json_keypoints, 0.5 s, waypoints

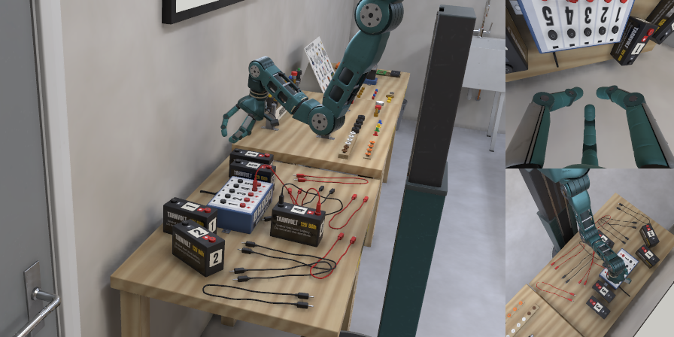R 500 -66 235, 44 39 -81, 38 73 57, 26, tips 0 -21 153, 18 10 152, -18 11 153. Base. Camera -56 1632 888, 25 -89 -39, -95 -30 6
{"arm": {"points": [446.9, -113.2, 331.9, 491.5, -82.7, 222.4, 508.8, -49.4, 248.2], "thumb": [0.0, -21.0, 152.5], "index": [18.2, 10.5, 152.4], "middle": [-18.3, 10.6, 152.7]}, "base": [0.0, 0.0, 0.000]}

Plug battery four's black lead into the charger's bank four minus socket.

{"arm": {"points": [393.5, -119.2, 305.3, 463.8, -69.9, 218.5, 489.0, -61.7, 255.4], "thumb": [0.0, -20.7, 152.5], "index": [17.7, 9.9, 152.4], "middle": [-18.1, 11.1, 152.8]}}
